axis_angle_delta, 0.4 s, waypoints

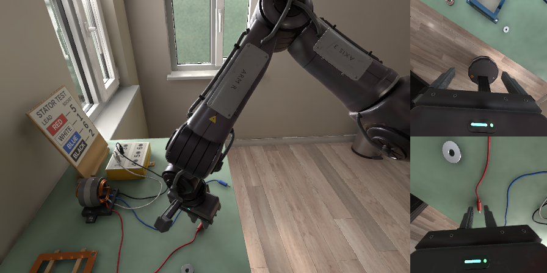R 397 -422 37, -19 -10 -98, 52 -86 -1, 24. L 465 120 280, 0 0 -100, 0 -100 0, 110. Base. Camera 549 -98 534, -39 -74 -56, -88 47 -1

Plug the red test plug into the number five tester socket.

right position: 0.0 -0.1 -2.4; rotation: -0.30 -0.57 -0.77 0.6
left position: 0.0 0.0 0.0
base: 0.0 0.0 0.0
